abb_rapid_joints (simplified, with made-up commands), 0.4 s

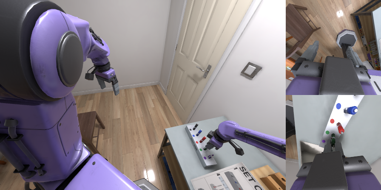R joints 113 29 36 93 -50 -58 -12, 527 -202 119, 0 0 -100, 96 -29 0, 14. L joints 170 -14 -38 113 42 -81 -21, 382 411 422, 0 0 -100, 0 -100 0, 94. Torso joints 797. Base. Camera 122 42 759, 63 37 -68, 51 -86 0
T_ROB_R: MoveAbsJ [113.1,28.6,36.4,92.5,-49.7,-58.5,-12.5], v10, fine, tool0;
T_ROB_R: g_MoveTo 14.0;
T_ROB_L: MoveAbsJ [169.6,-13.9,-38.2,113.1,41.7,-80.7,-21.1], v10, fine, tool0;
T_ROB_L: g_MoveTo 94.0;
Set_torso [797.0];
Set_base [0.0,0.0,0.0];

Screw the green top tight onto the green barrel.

T_ROB_R: MoveAbsJ [113.1,28.7,36.3,92.5,-49.8,-58.4,-12.5], v10, fine, tool0;
T_ROB_R: g_MoveTo 29.0;
Set_base [0.2,0.0,0.0];
